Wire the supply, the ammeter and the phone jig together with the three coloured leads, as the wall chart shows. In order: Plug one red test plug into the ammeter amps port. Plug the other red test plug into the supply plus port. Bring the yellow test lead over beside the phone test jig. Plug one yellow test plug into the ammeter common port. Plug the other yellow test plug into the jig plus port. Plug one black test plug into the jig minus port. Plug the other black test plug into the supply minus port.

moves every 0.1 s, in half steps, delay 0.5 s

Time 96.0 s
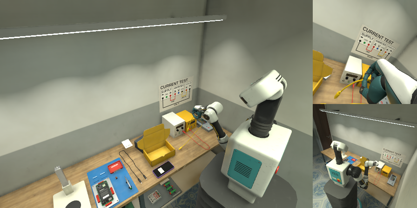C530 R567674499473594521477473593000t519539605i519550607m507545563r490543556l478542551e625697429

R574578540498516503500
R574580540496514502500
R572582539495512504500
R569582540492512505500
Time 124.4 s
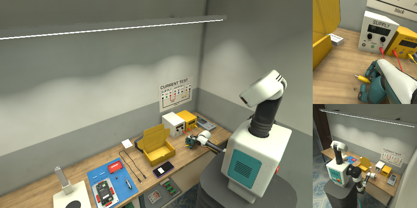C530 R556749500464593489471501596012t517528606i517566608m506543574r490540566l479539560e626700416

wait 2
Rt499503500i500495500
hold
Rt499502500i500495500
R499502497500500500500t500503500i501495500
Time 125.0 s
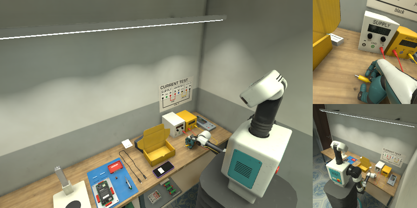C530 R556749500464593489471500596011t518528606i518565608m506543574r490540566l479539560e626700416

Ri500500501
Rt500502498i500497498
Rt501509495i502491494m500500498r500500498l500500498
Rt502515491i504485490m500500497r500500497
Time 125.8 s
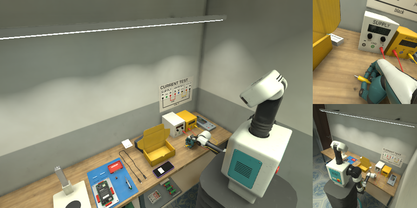C530 R556749500464593489471500596001t518534606i519557607m506543574r490540566l479539560e626700415

Ri503484489m500500497r500500497l500500498
hold
R501498498t502517490m500500497r500501497l500501498
R499490497
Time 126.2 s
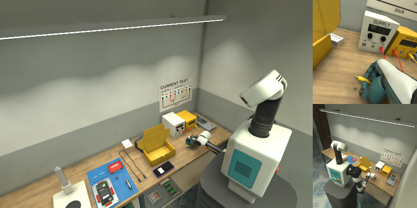C530 R556749500464593489471500596000t518535605i519556607m507544570r490540562l479540556e626700415

R501476498
R505456503502500497500t501513493i502487492m500501498r500501499l500501498
R513444510505500491500t500509496i501491495m500501498r500501498
R525446520510498480500t501507497i501493496
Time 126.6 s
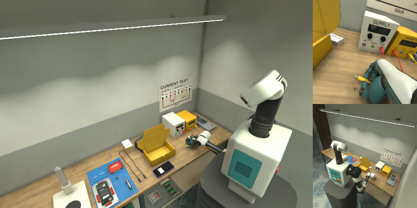C530 R556749500464593489471500596000t518535605i519555607m507544566r490540559l479540554e626700415

R537452532513496471500m500501499r499501499
R546458540516494465500r499502500
R548458543517494464500
R551462543517494461500
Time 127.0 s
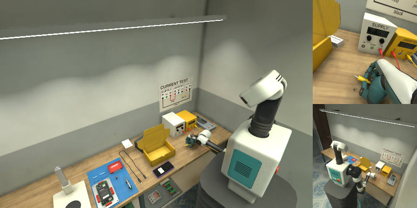C530 R557744500466593490471500596000t518535606i519555607m507544564r490541557l478541552e628700416

R551462543517494461500
R551468543518494462500
R550472545518494462500
R550476545518494462500
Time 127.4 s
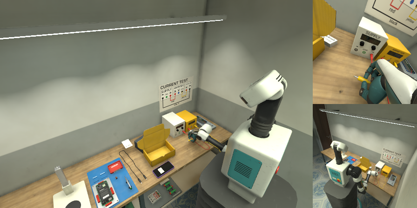C530 R565736507484599498468497595000t518535606i519556607m507545562r490543556l478542551e628699422

R550478545518496462500
R551484543518496462500t501508496i501492496
R550488545518494462500
R552494546518494462500
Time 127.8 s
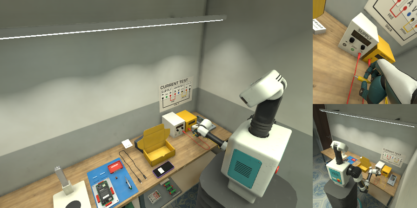C530 R577729516510599510463495593000t518535606i519556607m507545562r490543556l478542551e628697427

R552496546518494462500
R550502545518494462500t501509495i502491494
R547504545518494462500t501511494i502489493
R549508546520494463500t502513493i502487492
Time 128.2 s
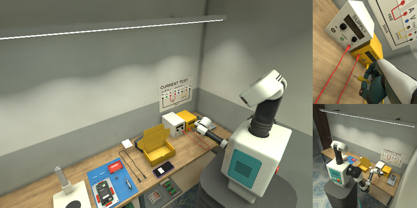C530 R586726525531593521459493591000t518535606i519556607m507545562r490543556l478542551e628696430

R550510545520494463500t502515492i501486491
R550516545518494462500t503517490i502484489
R547516542517494464500t503518490
R542514539517494468500t502514493i502487492
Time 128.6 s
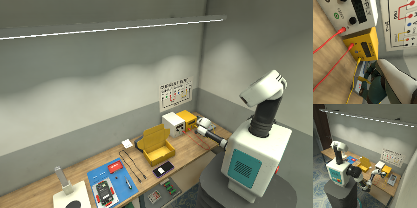C530 R597725535552579533454494588000t518535606i519555608m507545562r490543556l478542551e629695433

R535512531514496473500
R524508522510496480500t501509495i502490494r500500499
R516504512507498488500t501507496i501492495
hold
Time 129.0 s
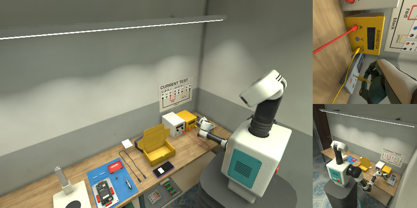C530 R608727545568558544449496586000t518535606i519555607m507545562r490543556l478542551e629693436

hold
R498496499500498500500
hold
R501496498
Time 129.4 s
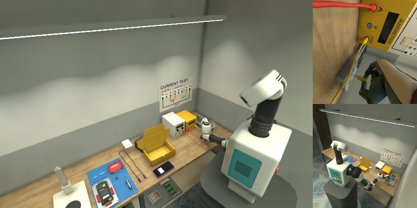C530 R616730552577539551446498584000t518535606i519555608m507545562r490543556l478542551e629692440

hold
R499496497498500499500
R498498499497500498500
R498502499493500496500
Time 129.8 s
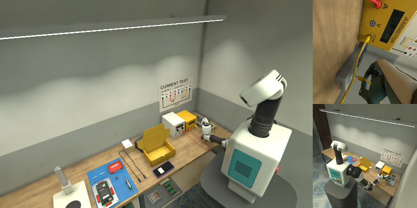C530 R616730553577538552445498583000t519535606i519555608m507545562r490543555l478542551e629691440

R499506497490500494500
R499510497492500493500
R499512497495500497500
R499514497
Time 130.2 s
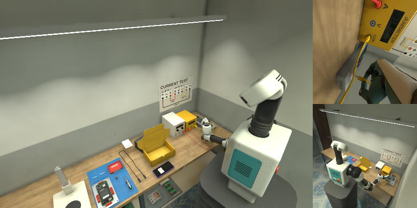C530 R617730553577538552445499583000t519535606i519555608m507545562r490543555l478542551e629691440

R499512497
R499514497
R499514497t501509496i502491494
Rt501511495i502489493
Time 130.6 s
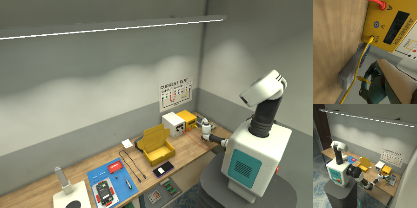C530 R617732553579537550445505583000t519535606i519555608m507545562r490543555l478542551e627691441

Rt502513494i503487492
Rt502515492i502485490
Rt503516491i502483487
Rt504517490
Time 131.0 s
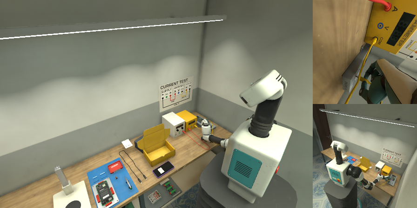C530 R616734553578538549445505583000t518535606i519555608m507545562r490543555l478542551e626691441

R500502496t503512494i503488492
Rt501504498i501496498
Rt500499500i500501500
Rt500496502i500503500
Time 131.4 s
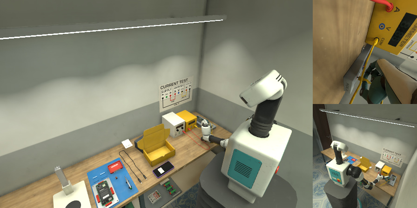C530 R616735553578538549445505583000t517536605i519555608m507545562r490543555l478542551e626691442

Rt500494502i499506500m500500501r500500501
Rt500493501i499509500m500499505r500499502l500499501
R499496497501500498500t501497500i499506500m500498507r500498506l501498505
Rt501500499i500502500m500498507r500497505
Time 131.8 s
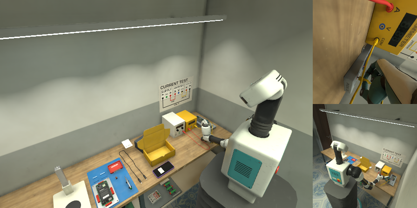C530 R616735553578538549445505583001t516535605i519556608m507545562r490543555l478542551e626691442

R499494497m500500506r500499506l501498504
R501484498m500500505r500500504l500499504
R503474499r500501503l500500504
R503470499r500500502
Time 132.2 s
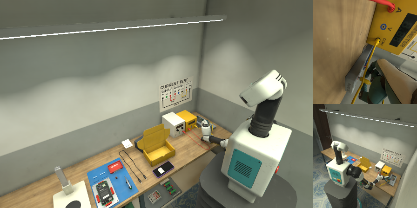C530 R617736553578538549445506583011t517528607i518565608m507544567r490542558l478540552e626691441

R502474497
R502482497r500499501
hold
hold
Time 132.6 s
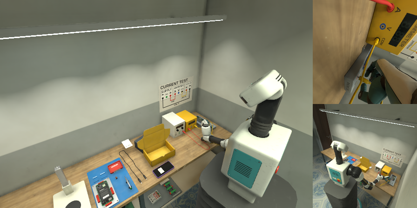C530 R617734553579537549445506583010t517529606i518564608m507543574r490541564l478539558e627691441

Rt500501500i500499500
Rt500505500i500495500
hold
Ri500495500
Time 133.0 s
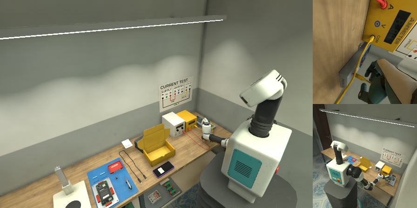C530 R617731553579537549445506583009t517529606i518564608m507543574r490540566l478539560e628691441

Rt500502500i501495500
Ri501495500
Rt500497500i501495499
Rt500498500i500499499
R499496497t501504498i501496497m500500499r500500499l501500499
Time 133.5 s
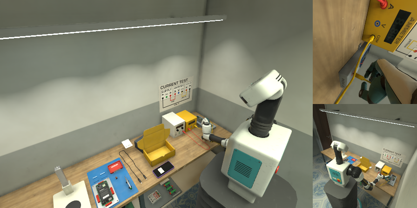C530 R617731553579537549445506583002t517534606i518559608m507543574r490540566l478539560e628691441

Rt502513494i502490493m500500497r500500497l501500497
Rt502518490i503484489
Rt501512494i502487493m500500497r500500497l501500497
Rm500500497r500500497l501500498
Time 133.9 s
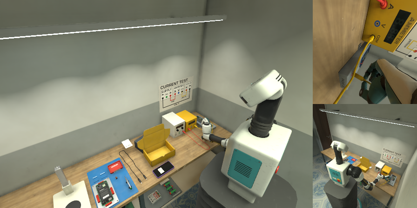C530 R617731553579537549445506583001t517533606i519555608m507543574r490540566l478539560e628691441

R501498498t502513494i503486492m500500497l501500498
R503502502t502515491i503484489m500500497r500500497l500500498
R503504502t502517490i503483488m500500497l500500498
R499508497m500500497r500501497l500500498
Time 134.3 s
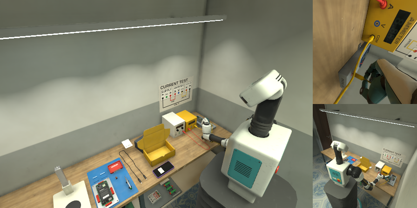C530 R617731553579537549445505583000t518538604i520553606m507543571r490540563l479539557e628691441

R497512493m500500497l500501498
R496518491
R500524493m500501498r500501499l500501499
R500528493
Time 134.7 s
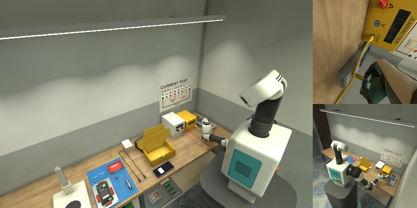C530 R618731553579537550445505583000t518538605i519552607m507544567r490540559l479539554e628691441

R501528494
R500522493r499501499l500501499
hold
hold
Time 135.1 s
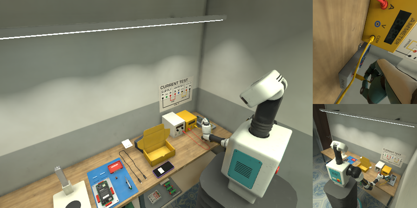C530 R617732553578537550445504583000t517539605i519553607m507544564r490541557l479540552e627691441

R500508496t503516491i504484489r500501500
R499498497t502509495i502491493m500500503r500500502l500499501
R499496497t501498501i500504499m500500505r500499504l501498506
R498494496t500491502i498513501m499499510r500498508l500499505
R491492492t500489503i498513501l500499504
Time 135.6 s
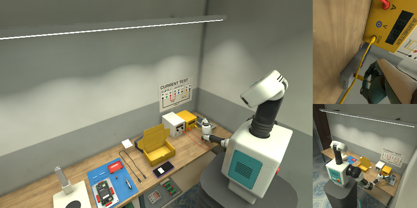C530 R617732553578537550445504583000t517539605i519553607m507545563r490542556l478542551e627691442

R481488486t500490503i499510501l500500502
R469484479t500496500i500503500m500500502r500500502
R458476472r500500502l501500502
R460454473t500501499i500499500
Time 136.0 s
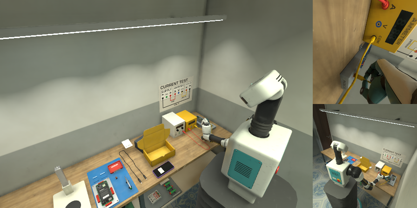C530 R617732553578538549445505583000t517537605i519555607m507544567r490541559l478540554e627691441

R463434475
R467426470493498503500l500500501
R463432457487496506500
R459452440479490511500
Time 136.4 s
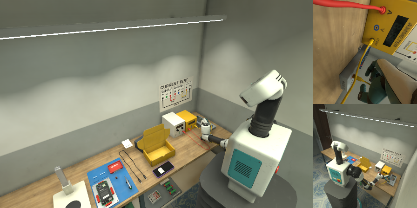C530 R613731550578537549445506583013t517527607i518567608m506543574r490540565l478540557e626693439

R455470428475486515500
R454482421469484516500
R453482420468484518500
R452482422468484518500
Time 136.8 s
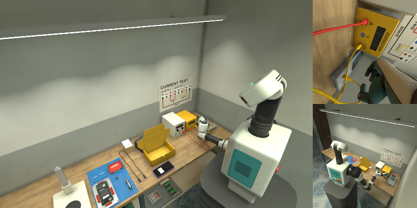C530 R606719545577540549444507583012t518528607i518566608m506543574r490540566l478539559e625694435

R453482423468484518500
R453482423468484518500
R452482422467482520500
R452484422465484519500
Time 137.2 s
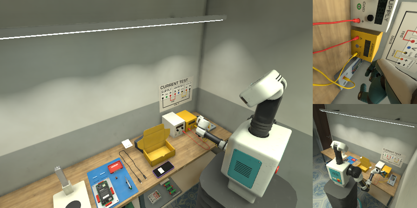C530 R598714533569553548436514576012t518528607i518566608m506543574r490540566l478539559e626696430

R452484424466484517500
R452484424468484518500
R453484427468484518500
R460486436472488516500
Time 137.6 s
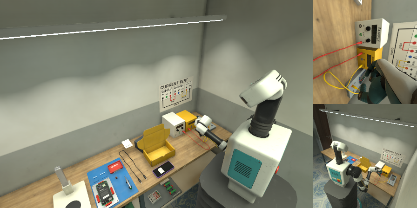C530 R587712515555573541425521562012t518528607i518566608m506543574r490540566l478539559e624698424

R467488447476490513500
R476492462482492510500
R484494476489496507500
R491496488493498503500
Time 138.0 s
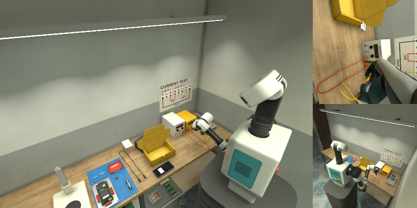C530 R577710500540586530415523547012t518528607i518566608m506543574r490540566l478539559e620699422

hold
hold
hold
B501503503
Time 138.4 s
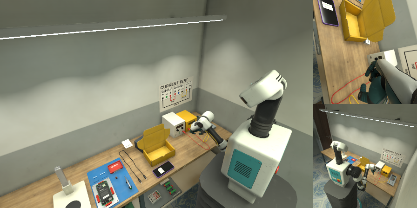C530 R571708490531593519410522538012t518528607i518566608m506543574r490540566l478539559e619699422

R498498499 B504514513
B508528527
B512542541
B515553551
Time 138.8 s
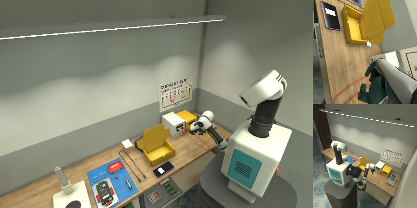C530 R571708489530594518410522537012t518528607i518566608m506543574r490540566l478539559e618699422

B516559556
B516559556
B515554552
B512545544
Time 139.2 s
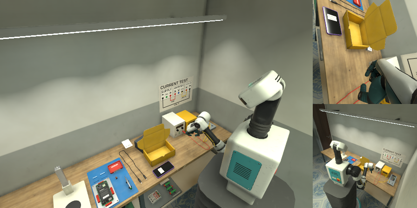C530 R555708483529594520407522531012t518528607i518566608m506543574r490540566l478539559e604699418

B509532531
B505517517
hold
hold
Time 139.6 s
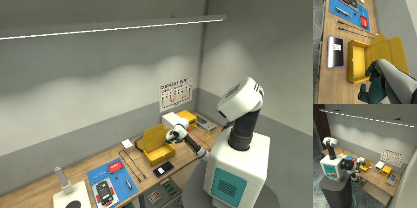C530 R514708462526593524404523516012t518528607i518566608m506543574r490540566l478539559e576699408

hold
hold
hold
R487500490497498501500
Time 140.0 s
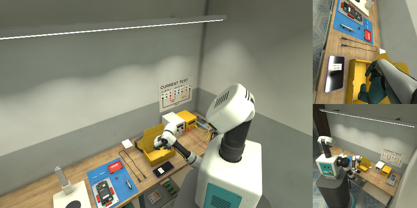C530 R501708453525593526403523510012t518528607i518566608m506543574r490540566l478539559e567699404

R483506490495498501500
R471516482487494502500
R456522473481492505500
R438532463475488506500
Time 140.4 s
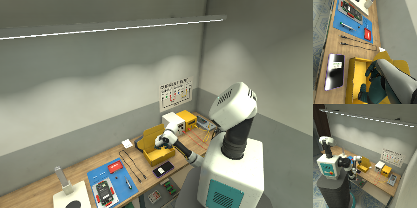C530 R502708454524594525403522510012t518528607i518566608m506543574r490540566l478539559e566699403

R427538455470486507500
R422544451467484508500
R426546453466484510500
R433550459466484510500
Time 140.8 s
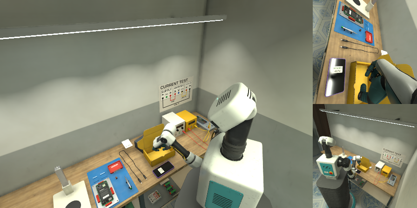C530 R497711451522596519403522505012t518528607i518566608m506543574r490540566l478539559e563699402

R438550467466484510500
R442552479466484510500
R446552488468484511500
R456546499473488509500
